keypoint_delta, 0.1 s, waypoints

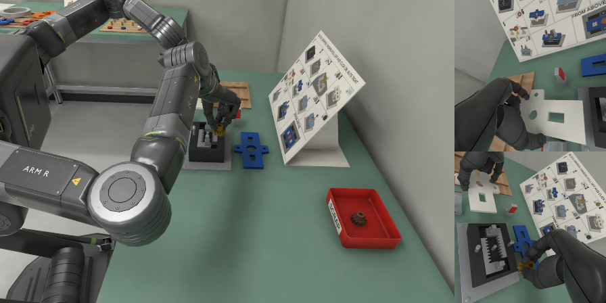R -9 422 647, -1 100 -1, 70 1 72, 7, tips 15 37 124, 23 54 125, 6 63 125, -10 43 56, -22 42 51. L -57 452 879, -1 100 0, -84 -1 -55, 46, tips 15 -6 124, 15 -87 125, 6 -45 63, -10 -43 56, -22 -42 51. Base. Camera 557, 3 62 79, 100 -4 0

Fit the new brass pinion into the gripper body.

R487506532504501507496501496t500510497i500498499m500492497r500500500l501500501 L500499499512500509487500492t500484500i501516500m500500500r501501501l500500500 B500500501
